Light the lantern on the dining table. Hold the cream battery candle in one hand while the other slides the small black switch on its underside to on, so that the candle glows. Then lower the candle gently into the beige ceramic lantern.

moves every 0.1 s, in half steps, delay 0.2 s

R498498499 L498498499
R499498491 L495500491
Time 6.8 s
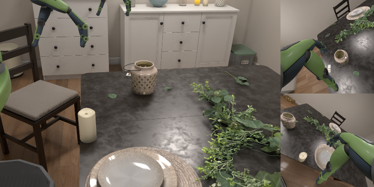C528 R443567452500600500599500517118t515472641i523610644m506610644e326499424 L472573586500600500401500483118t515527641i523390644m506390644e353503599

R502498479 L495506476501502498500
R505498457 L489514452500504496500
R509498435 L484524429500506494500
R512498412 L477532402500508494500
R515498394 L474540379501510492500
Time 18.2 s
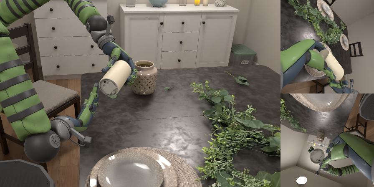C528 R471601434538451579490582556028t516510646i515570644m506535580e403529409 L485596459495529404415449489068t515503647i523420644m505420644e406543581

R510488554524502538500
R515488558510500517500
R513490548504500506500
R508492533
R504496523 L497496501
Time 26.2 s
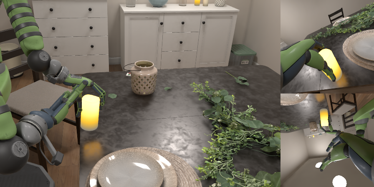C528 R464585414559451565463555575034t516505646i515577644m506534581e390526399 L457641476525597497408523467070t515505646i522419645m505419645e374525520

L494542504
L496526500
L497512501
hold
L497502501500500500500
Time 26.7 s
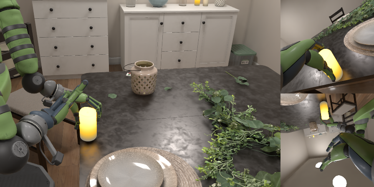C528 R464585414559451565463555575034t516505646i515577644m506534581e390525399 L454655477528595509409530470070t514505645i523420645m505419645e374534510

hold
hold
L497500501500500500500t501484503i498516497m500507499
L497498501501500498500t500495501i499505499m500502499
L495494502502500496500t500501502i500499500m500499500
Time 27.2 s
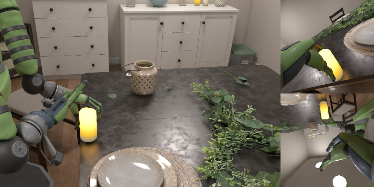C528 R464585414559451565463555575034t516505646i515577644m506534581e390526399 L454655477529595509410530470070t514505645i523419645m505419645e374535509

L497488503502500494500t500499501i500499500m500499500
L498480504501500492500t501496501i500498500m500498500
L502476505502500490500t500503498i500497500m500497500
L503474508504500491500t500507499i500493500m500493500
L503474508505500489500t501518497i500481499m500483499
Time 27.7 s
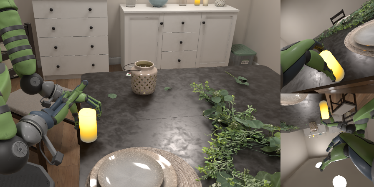C528 R464585414559451565463555575034t516505646i515577644m506534581e390526399 L454653477532594510411534470073t514505646i523417645m505417645e373534508

L503476508505500489500t501520495i500479498m501479498
L504478506502500490500i500480499m501480499
L504480506501500492500t500507497m501488499
L506482507501500492500i500496500
L506486507t500501500
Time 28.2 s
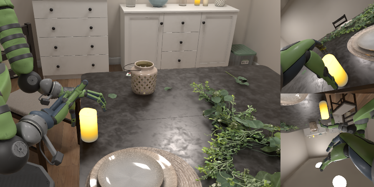C528 R464585414559451565463555575034t516505646i515577644m506534581e390526399 L456648479539591512413541471118t515527641i523391644m506392644e370533507

L507490505502500496500
L507494505
L509496506m500501500
L509498506
L507498505
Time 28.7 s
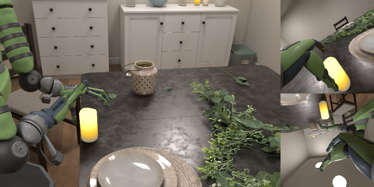C528 R464585414559451565463555575034t516505646i515577644m506534581e390526399 L457646479542590513415544472118t515527641i523390644m506389644e369532507

hold
hold
L499498502
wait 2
L504498500
L508496497
L507496499
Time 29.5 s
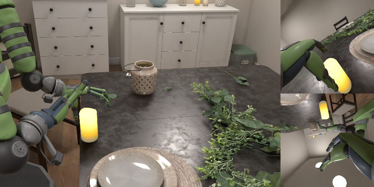C528 R464585414559451565463555575034t516505646i515577644m506534581e390526399 L459646480542590513415544472118t515528641i523390644m506390644e370533508

hold
L499498502
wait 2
Li500509501m500512500
Li501518502m500518500
Li504518502m501516501
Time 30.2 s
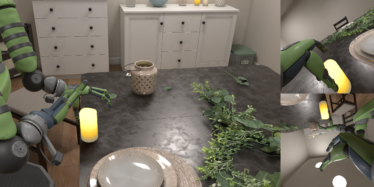C528 R464585414559451565463555575034t516505646i515577644m506534581e390526399 L461646480542590513415544472118t515528641i523390644m506390644e371533508

Li506516501m502510503
Li504514501m501509503
Li501513501m500510502
Li499512501m499512501
Li498512500m499512500
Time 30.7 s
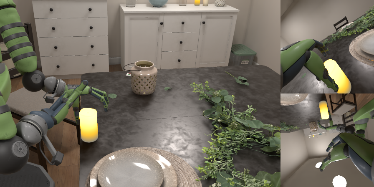C528 R464585414559451565463555575034t516505646i515577644m506534581e390526399 L461646480542590513415544472101t515528641i529414646m508411646e371533508

Li498513499m500512500
Li497513499m500512499
Li498512499m500512499
Li498512498m499512498
Li498510498m499512498
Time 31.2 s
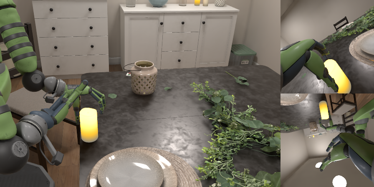C528 R464585414559451565463555575034t516505646i515577644m506534581e390526399 L461646480542590513415544472081t515528641i526435646m507430647e371533508

Lm499511498
Li498508498
Li498510497m500507498
Li497512496m500509497
Li497512494m500510495
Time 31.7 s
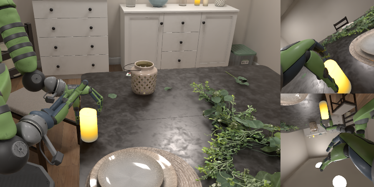C528 R464585414559451565463555575034t516505646i515577644m506534581e390526399 L461646480542590513415544471069t515530640i524446645m506445645e371533508

Lm500510495
Rt499502500i500496500 L497496501i499508496
Rt499503500i500495500 L498484504
Rt499503500i500495500 L501468509
Rt499504500i500495500 L506444522
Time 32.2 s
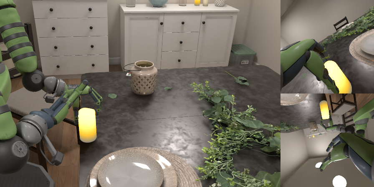C528 R464585414559451565463555575034t516506646i515576644m506534581e390526399 L461646480542590513415544472069t515535638i522451643m506450643e371533508

R498498506502500501500t499504500i500495500 L512428539501502498500
R500498517507500505500t499504500i500495500 L521416565
R503500534513500512500t499505500i500495500 L530412586500504500500
R508500555520502519500t499505500i500495500 L535412601500504500500
R513502579528502527500t499505500i500495500 L537414606499506502500
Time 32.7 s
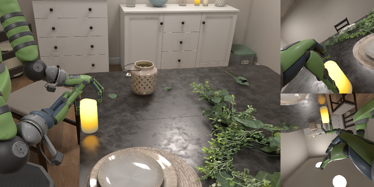C528 R464585414559451564463554576025t516510646i515567644m506535581e390526399 L462636485542590513415544472069t515535637i523451643m507450643e369526514

R518502600536502534500t499505500i500495500 L538414608500506500500
R522502617542502541500t499505500i500494500 L538414608
R523504628546502547500t499505500i500494500 L538416608500504500500
R525504635546502551500t499505500i500494500 L536418608500506500500
R526506638545502553500t499505500i500494500 L539420611500506500500
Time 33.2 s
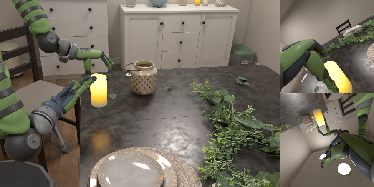C528 R468586430570451553456529585016t516516647i515560644m506535581e392525402 L471618506542590512414544476069t515535637i523451643m507450643e368513534

R526506638542502556500t499505500i500494500 L540426614500506500500
R527508636541502558500t499505500 L542442621500506500500
R527508634539500559500t499505500 L544460626500506500500e500488575
R527512634535498562500t499505500 L547478629500506500500e510496571
R528514632531498562500t499505500 L548488632500506500500e518502568
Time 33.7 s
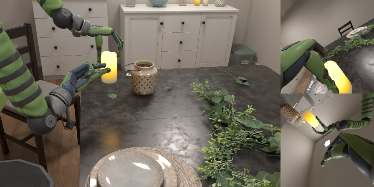C528 R475589457587467538455482588007t516521647i515551644m506535581e397524409 L480603529543590510413544479069t515535637i523451643m507450643e365505553

R529516631528496563500t499505500 L548494632500506500500e523506572
R530518629526494563500 L547498634498506499500e526510575
R530520629526492564500t499504499m500499501 L547500634498508499500e527516578
R532522628523492566500 L546500631
R533526626519490566500t499504499 L545500628500508500500
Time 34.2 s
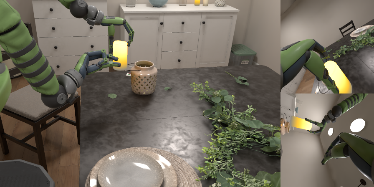C528 R483594484594500535471445579001t516526647i515551644m506535581e402522418 L490600556543590508412544483069t515535637i523451643m507450643e368505568

R534528624517486565500t499501499i500498499 L542500619e526528595
R535530620516484562500t499503499i500496498m500499498 L537498606501506498500e521528597
R538534619514482562500i500499500m500499501 L528496585e515528586
R538536619511480563500 L519496560e509522562
R536536612511480558500i500502501 L511496537500502500500e507516542
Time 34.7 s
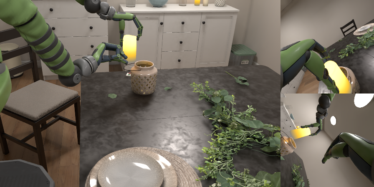C528 R489602511581537545496427568000t516531646i515549643m506535581e407523427 L500601582543590506411544487069t515535637i523451643m507450643e373510587

R530532592508482549500e547544523 L505496519e506510522
R523526572505484536500e546556497 L503496510e504506510
R517524559503486529500e551584454 Le505504504
R515520554504486528500e558618422 L499498502
R516518550505488526500e561650408
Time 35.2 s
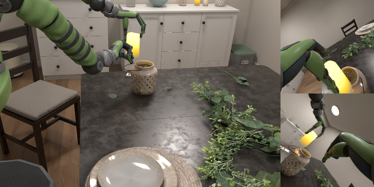C528 R495611534555561557517425564000t517533646i515550644m506534582e416531434 L503601590544590505411544489069t515535637i523451643m507450643e374513596

R519514544504488523500e558676411
R518512542504488521500e552698426
R515510537505490519500e543704446 L497496501
R514508529504492517500e533706468
R510504519
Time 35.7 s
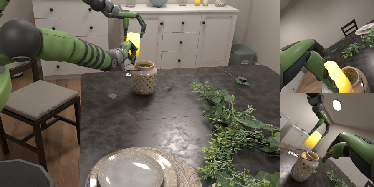C528 R498616546537568563525428564000t517533646i515550644m506534582e428560418 L503601591544590505411544489069t515535637i523451643m507451643e374513596

R505502509502498505500
hold
Rt498499500
hold
R496498500 L498498499
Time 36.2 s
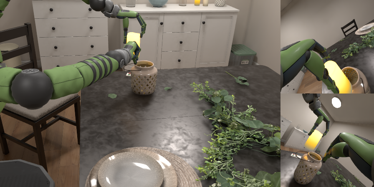C528 R500618549529570565528428564000t517533646i515550644m506534582e432588413 L503601591544590505411544489069t515535637i523451643m507451643e374513596

hold
hold
hold
L496496500
Rm501500500
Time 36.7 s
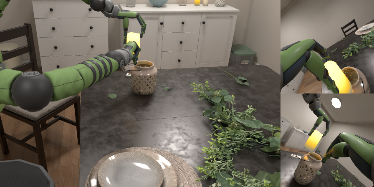C528 R500618549529570565528428564000t516532646i515550644m506534582e432589413 L503601591544590505411544489069t515535637i523451643m507451643e374513596

R496498500
hold
hold
R498502506 L511498494
R501504513 L527500487
R507508525 L548502478500502500500e545522464
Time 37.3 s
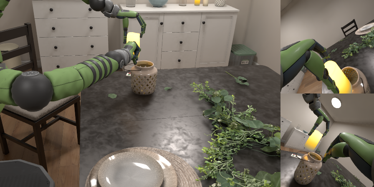C528 R500618549529570566528428564000t516532646i515550644m507534582e432588413 L503601591544590505411544489069t515535637i523451643m507451643e374513596

R511512532 L563506474
R516518541t499500499 L569518470
R518520546m500500501e518514551 L563532474e545532473
R520522551t499499499e520518556 L544554483e558548489
R520522551e519520555 L527570492500500500500
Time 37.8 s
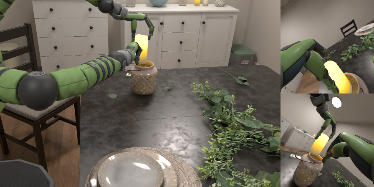C528 R502620555529570566528428564000t516534646i515550644m507534582e434591418 L514603586544590505411544489069t515535637i523451643m507451643e382517590

R516520545e515528549 L515584500
R513518538e512528544 L510582502
R510514528e507522531 L506572502
R507510520e505520524 L502558501e529542529
R504506512e504516517 L500544500e523534529
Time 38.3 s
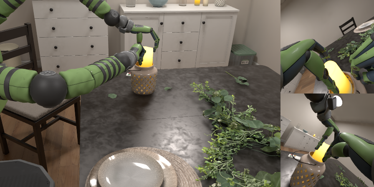C528 R506625565529570566528428564000t517534646i515550644m507534582e437595428 L520619585543590505411544489069t515535637i523451643m507451643e392527591

R503506510e503516514 L498536499e517532526
R501506509e502514512 L498530499
R501504509e502514512 L500530500
R500502506e500512506 L500526500
Re501508507 L500526500
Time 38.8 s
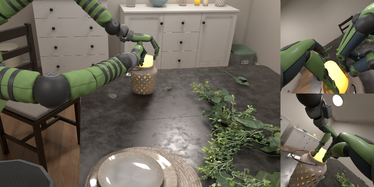C528 R508627567529570566528428564000t517534646i515550644m507534582e438597432 L521628585543590505411544489069t515535637i523451643m507451643e396534597

L500516500
hold
hold
R498496499
hold
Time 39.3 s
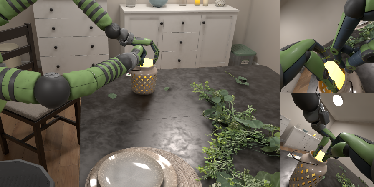C528 R508628568529570566528428564000t517534646i515550644m507534582e438598433 L521632585543590505411544489069t515535637i523451643m507451643e398537598

hold
L498498499
hold
R499498497
hold
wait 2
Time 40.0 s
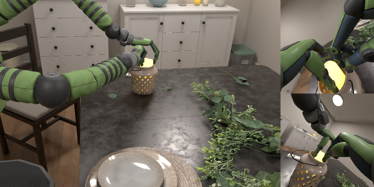C528 R508628568529570566528428564000t517534646i515550644m507534582e438598433 L521632585543590505411544489069t515535637i523451643m507451643e398537598

hold
R503500510
R505506519
R506510522
R504514517
R501514507
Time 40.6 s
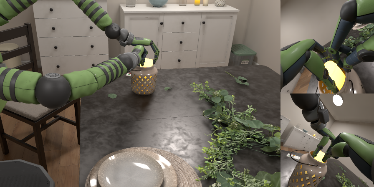C528 R509628570529570566528428564000t517534646i515550644m507534582e438599434 L521632585543590505411544489069t515535637i523451643m507451643e398537598

R499512502
L500498500
L502498501
Rt498496499
hold
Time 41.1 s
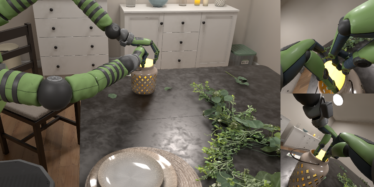C528 R509631571529570566528428564000t517535646i515550644m507535583e439602437 L521633585543590505411544489069t515536637i523451643m507451643e398537598

R498500499t497494500
Rt497493500
Rt497493500
Rt497495500
Rt498498499
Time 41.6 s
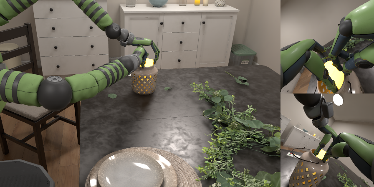C528 R510631571529570566528428564000t516533646i515550644m507534583e439602437 L521633585543590505411544489069t515536637i523451643m507451643e398537598

Rt499500499
R497500501t500500499
R498504504
Rt499498499 L500498500
hold
Rt498496499
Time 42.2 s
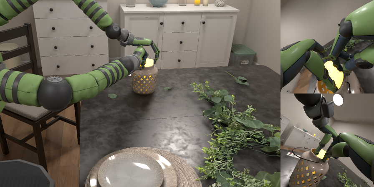C528 R510632571529570566528428564000t517534646i515550644m507534583e439603437 L521633585543590505411544489069t515536637i523451643m507451643e398537598

Rt498497499
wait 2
R497492497
R496488494t498496500
R490480492
R483476493t499497500
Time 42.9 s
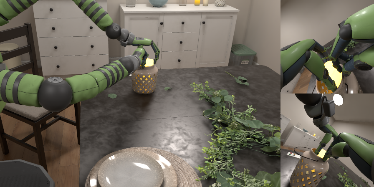C528 R510632571529570566528428564000t517535646i515550644m507534583e439603437 L522633585543590505411544490069t515536637i523451643m507451643e398537598

R484480498 Li501497501m500497501
R490488503 Li501494502m499495501
Li501493502m498494501
L500496500i501495501
R497498501 Li500500499m499501499
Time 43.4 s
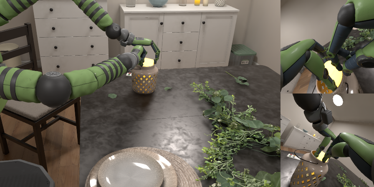C528 R508628570529570566528428564000t517533646i515550644m507534583e439598435 L521633585543590505411544490070t515533638i523448644m506447644e399537598

Li499503499m501505498
L498498499i499504499m501504499
L498500499m501502500
R496496498 L498496499t500481504i500472500m501470501
R494488493 L498486499t500478502i500463500m500462500
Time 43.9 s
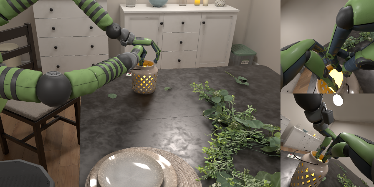C528 R508628571529570566528428564000t517533646i515550644m507534583e439598436 L522632585543590505411544489066t515528640i523447644m506448643e399537598

R493480486 L498470499t500485503i499467500m500468500
R488468476 L496450498t500503500i500474499m500476499
R483460463 L492430499t500515499i500479500m500479500
R474456446 L485410500t501515497i500482499m500481499e466446473
R467454433 L471400503t500511497
